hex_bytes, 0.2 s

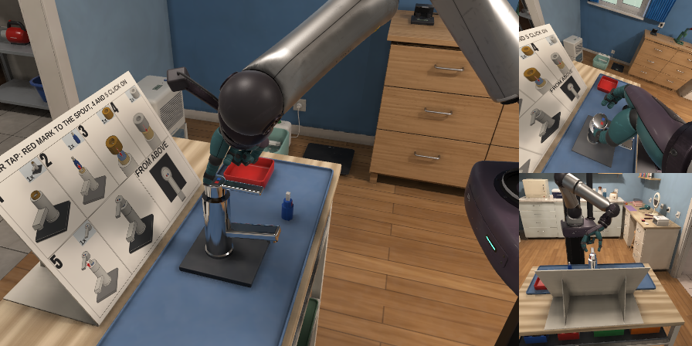R -71 409 623, -39 91 12, 29 0 96, 52, tips 15 14 124, 24 79 126, 6 83 125, -10 40 66, -21 39 60. Base. Camera 614, 0 56 83, 100 0 0

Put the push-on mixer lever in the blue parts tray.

7DD80385A8008008008A480082B8008007D98008007D9800800800800800800800800800800
